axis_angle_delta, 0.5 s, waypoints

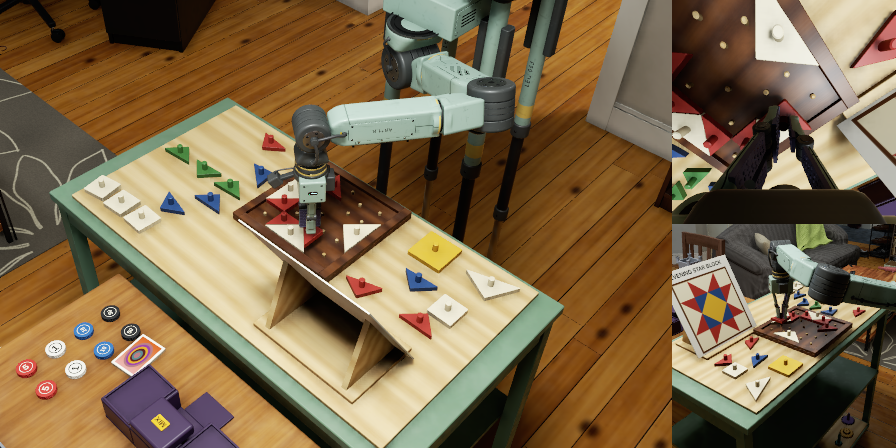R 682 116 901, 0 0 -100, 64 76 0, 10. Base. Camera 1541 945 2038, -54 -48 -69, -68 73 3

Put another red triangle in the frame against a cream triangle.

position: -0.1 0.1 -0.4; rotation: 0.52 -0.67 -0.52 0.2; gripper: 0.1
base: 0.0 0.0 0.0
